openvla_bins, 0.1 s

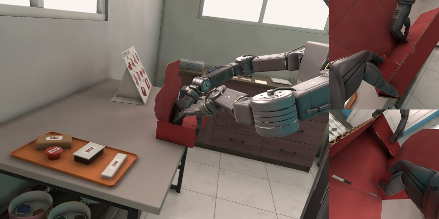R 65 47 1179, -40 84 36, -51 13 -85, 0, tips 16 31 101, 18 40 105, 3 36 104, -9 33 100, -21 39 92. L 95 72 1001, -23 88 41, 75 43 -50, 81, tips 14 9 104, 19 -88 104, 4 -91 105, -10 -93 101, -24 -88 86. Base. Camera 1261, 12 -93 -34

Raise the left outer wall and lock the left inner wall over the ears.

128 128 128 128 128 128 0 128 128 128 128 128 128 128 128 128 128 128 128 128 128 128 129 130 125 126 141 131 255 128 128 128 128 128 128 128 128 128 128 128 128 128 128 128 128 128 128
